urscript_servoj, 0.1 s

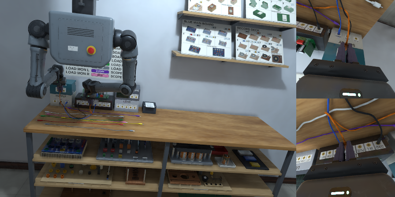R joints 17 10 -67 85 20 -76 55, 428 12 880, 42 -7 -91, 14 99 -1, 10. L joints -14 4 -1 117 -2 -78 9, 436 257 972, 42 3 -91, -7 100 0, 10. Torso joints 605. Base. Camera -1291 -240 1549, 94 -12 -32, -9 -99 11
servoj([0.3039, 0.1664, -1.1695, 1.4862, 0.3429, -1.3343, 0.9628]) # right
rq_move(228) # right
servoj([-0.2414, 0.0615, -0.0143, 2.0386, -0.0389, -1.3604, 0.1547]) # left
rq_move(228) # left
set_torso([0.605])
set_base([0.000, 0.000, 0.0000])

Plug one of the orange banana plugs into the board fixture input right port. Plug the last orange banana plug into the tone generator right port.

servoj([0.2989, 0.1337, -1.1037, 1.3935, 0.2157, -1.2238, 0.9491]) # right
rq_move(255) # right
servoj([-0.2012, -0.0042, 0.0496, 1.9790, -0.1239, -1.3389, 0.0740]) # left
rq_move(255) # left
set_torso([0.606])
